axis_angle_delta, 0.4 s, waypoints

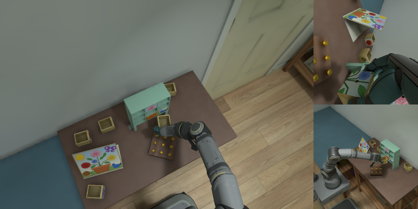R 501 -132 145, 49 -18 -85, 33 95 -1, 48, tips 13 9 105, 20 69 105, 5 69 105. Base. Camera 247 62 1098, 35 -20 -91, -46 -89 2

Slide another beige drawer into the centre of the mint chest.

position: 1.5 2.2 1.7; rotation: 0.02 -0.02 1.00 18.7; gripper: 3.3; thumb: 0.1 2.1 -0.3; index: -0.1 -1.0 -0.1; middle: 0.0 -1.1 -0.2
base: 0.0 0.0 0.0
